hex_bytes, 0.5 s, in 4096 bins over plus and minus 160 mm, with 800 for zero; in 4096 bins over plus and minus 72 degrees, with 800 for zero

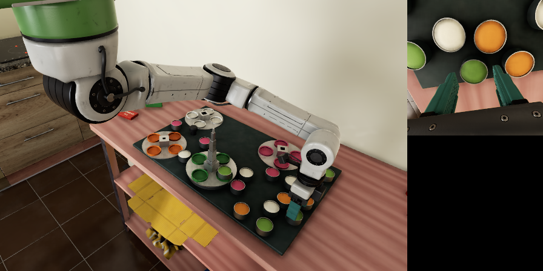R 290 620 489, -1 100 0, 68 0 74, 57. Base. Camera 684, 1 59 80, 100 -2 0

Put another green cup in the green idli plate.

7ED7F48B27FB7F37FC662800800800
